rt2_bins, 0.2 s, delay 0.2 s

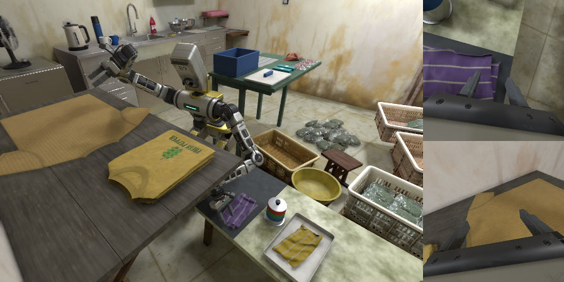R 514 -226 680, 81 -35 -46, -39 -92 1, 110. L 402 434 50, 8 47 -88, 99 -16 0, 55. Base. Camera 1018 773 1003, -68 -47 -56, -56 83 -2

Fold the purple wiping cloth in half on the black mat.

0 128 128 128 128 128 128 0 126 128 120 128 128 128 118 128 128 128
